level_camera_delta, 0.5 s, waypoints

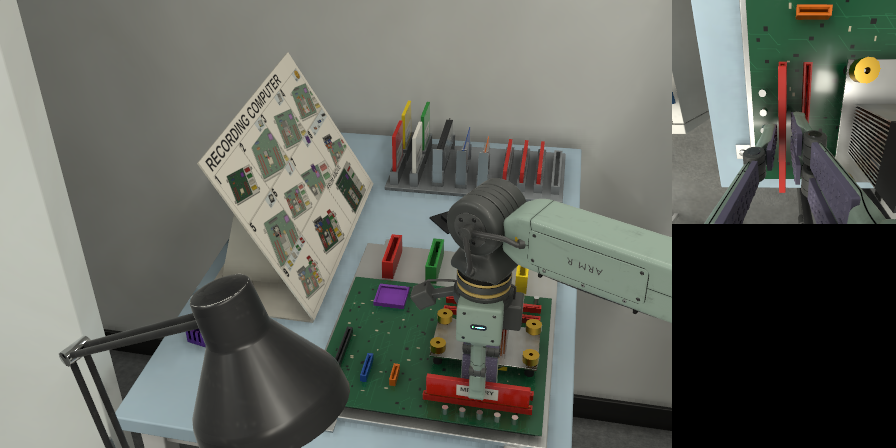R 141 747 782, 0 100 0, 25 0 97, 14. Base. Camera 809, -3 54 84, 100 5 0

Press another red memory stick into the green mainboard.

R504450511500503500500 B500500500
